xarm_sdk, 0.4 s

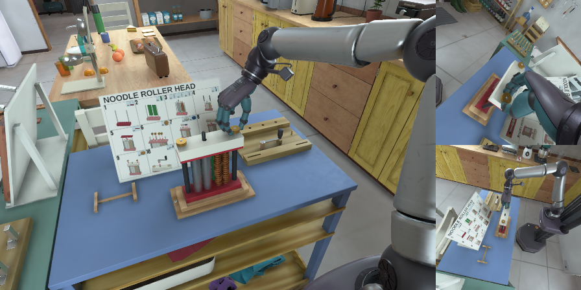R 533 126 242, -1 -1 -100, -10 100 -1, 20, tips 14 29 124, 24 65 125, 6 64 125, -9 40 64, -21 39 58. Base. Camera -16 361 645, 75 -25 -61, -34 -94 -3
arm.set_servo_cartesian([533.5, 125.8, 241.7, -179.4, -0.8, -174.4])
arm.set_gripper_position(181)
arm.move_thumb(14.2, 28.8, 124.3)
arm.move_index(23.5, 64.7, 125.4)
arm.move_middle(5.9, 63.7, 125.3)
arm.move_ring(-9.5, 40.3, 63.9)
arm.move_little(-21.2, 39.3, 57.9)
base.move(0.0, 0.0, 0.0)

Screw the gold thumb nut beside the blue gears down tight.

arm.set_servo_cartesian([533.4, 125.4, 241.7, -179.4, 0.2, -228.1])
arm.set_gripper_position(42)
arm.move_thumb(17.1, 48.9, 117.5)
arm.move_index(22.7, 56.1, 122.7)
arm.move_middle(5.4, 54.3, 121.5)
arm.move_ring(-9.4, 40.2, 60.0)
arm.move_little(-20.7, 39.2, 54.0)
base.move(0.0, 0.1, 0.0)
